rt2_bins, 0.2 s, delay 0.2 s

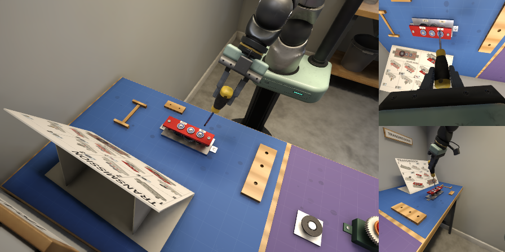R 558 -108 1095, 51 -18 -84, -5 97 -24, 33. Camera 977 -17 1496, -56 -25 -79, -45 89 5

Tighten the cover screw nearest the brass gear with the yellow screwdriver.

0 131 125 124 143 123 117 203
